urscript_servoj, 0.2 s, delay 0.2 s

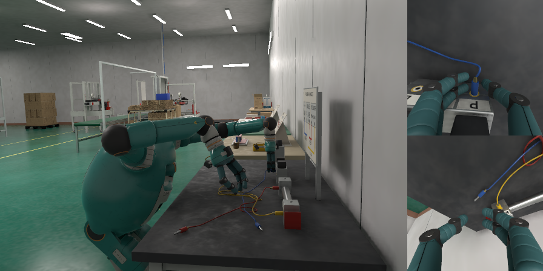R joints 112 112 -66 129 83 -80 -12, 484 -390 138, 48 -19 -86, 48 87 8, 25, tips 0 -22 145, 12 20 146, -12 20 147. L joints 106 69 -61 78 91 -98 -54, 610 297 50, 1 -1 -100, -3 100 -1, 22, tips 0 20 146, 12 -19 146, -12 -19 146. Torso joints 345. Base. Camera 558 -1470 438, -17 98 -12, 99 16 -3
servoj([1.9562, 1.9524, -1.1589, 2.2545, 1.4543, -1.3995, -0.2102]) # right
rq_move(205) # right
set_thumb([0.000, -0.022, 0.145]) # right
set_index([0.012, 0.020, 0.146]) # right
set_middle([-0.012, 0.020, 0.147]) # right
servoj([1.8456, 1.2020, -1.0580, 1.3620, 1.5868, -1.7020, -0.9503]) # left
rq_move(210) # left
set_thumb([0.000, 0.020, 0.146]) # left
set_index([0.012, -0.019, 0.146]) # left
set_middle([-0.012, -0.019, 0.146]) # left
set_torso([0.345])
set_base([0.000, 0.000, 0.0000])

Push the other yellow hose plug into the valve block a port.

rq_move(206) # right
set_thumb([0.000, -0.022, 0.146]) # right
set_index([0.012, 0.021, 0.147]) # right
servoj([1.8040, 1.3801, -0.9869, 1.7592, 1.5272, -1.5935, -0.6275]) # left
rq_move(206) # left
set_thumb([0.000, 0.021, 0.146]) # left
set_index([0.012, -0.020, 0.146]) # left
set_middle([-0.012, -0.021, 0.147]) # left
set_base([0.000, 0.000, -0.0002])
